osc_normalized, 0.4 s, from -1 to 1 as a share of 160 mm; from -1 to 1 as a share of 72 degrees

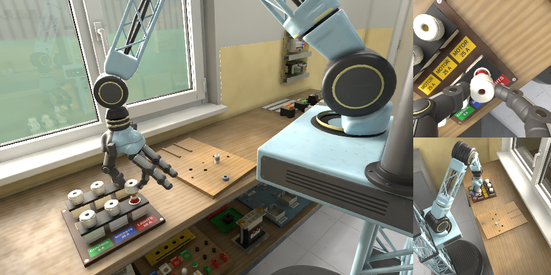R 538 325 128, 0 0 -100, -85 -53 0, 32, tips 0 -29 177, 30 125 157, 0 27 179, -30 124 157. Camera -50 644 544, 60 -69 -41, -77 -64 -5

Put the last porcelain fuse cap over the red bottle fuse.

[0.000, -0.002, -0.174, 0.000, 0.000, 0.000, 0.77, 0.000, 0.000, 0.000, 0.000, 0.000, 0.000, 0.000, 0.000, 0.000, 0.000, 0.000, 0.000]
